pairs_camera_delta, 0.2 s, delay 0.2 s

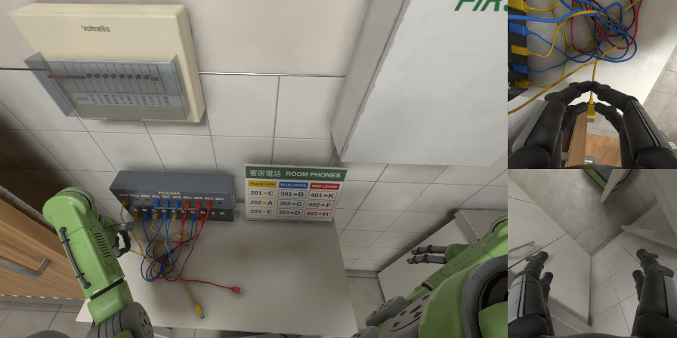R 535 302 628, 0 66 75, -72 -52 46, 126, tips 18 -74 147, 18 74 147, -18 74 147, -18 -74 147. L -424 255 700, 1 66 75, 17 74 -65, 0, tips 18 2 146, 18 -7 147, -18 -14 146, -18 10 146. Base. Camera 1651, 0 -66 -75

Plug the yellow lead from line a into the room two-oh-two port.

R: position x=+0 y=+0 z=+0 | L: position x=+2 y=-30 z=-4 rotation rx=+0.3 ry=+19.2 rz=+21.0 thumb thumb_x=+0 thumb_y=-30 thumb_z=-22 index index_x=+0 index_y=+45 index_z=-36 middle middle_x=+0 middle_y=+42 middle_z=-28 ring ring_x=+0 ring_y=-41 ring_z=-29
